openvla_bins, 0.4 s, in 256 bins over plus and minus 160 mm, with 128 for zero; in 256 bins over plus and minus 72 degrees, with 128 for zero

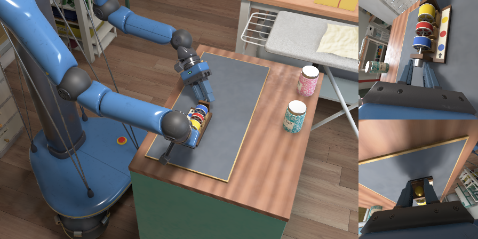R 21 69 1321, 14 24 96, -93 -30 21, 30. L 94 -66 1444, 39 92 -3, -66 29 70, 28. Base. Camera 1069, 0 -68 -73

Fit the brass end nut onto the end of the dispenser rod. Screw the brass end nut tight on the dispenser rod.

130 128 128 105 172 87 82 127 128 129 151 85 167 76 128 128 128
